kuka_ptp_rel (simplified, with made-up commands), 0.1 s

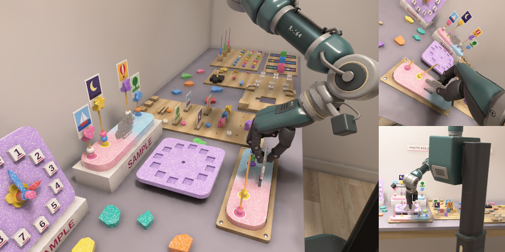R joints 81 12 -117 114 49 -103 141, 409 -1 921, -3 -12 -99, 83 -55 4, 2, tips 15 38 124, 24 54 126, 7 55 125, -10 43 56, -22 42 51. Torso joints 802. Base. Camera 669 381 1255, -20 -83 -52, -97 23 1

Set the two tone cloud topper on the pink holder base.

PTP_REL {A1 -0.82, A2 -0.06, A3 -0.26, A4 -0.81, A5 -0.52, A6 0.28, A7 0.23}
GRIP(0.0)
